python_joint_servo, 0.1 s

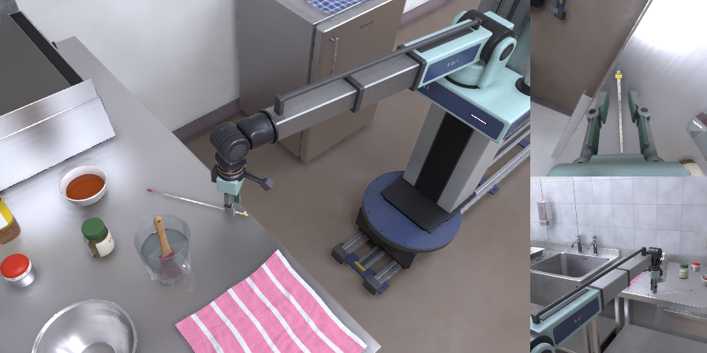R joints 6 92 188 224 0 -92 50, 916 -90 35, 0 0 -100, 83 56 0, 32. Torso joints 643. Base. Camera 1340 506 1011, -43 -48 -76, -77 64 3
arm.servo_j([0.105, 1.605, 0.188, 0.224, 0.003, -1.609, 0.871])
arm.gripper.move(0.032)
torso.move(0.643)
base.move(0.000, 0.000, 0.000)

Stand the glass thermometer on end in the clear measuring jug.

arm.servo_j([0.101, 1.596, 0.187, 0.223, -0.006, -1.591, 0.874])
arm.gripper.move(0.024)
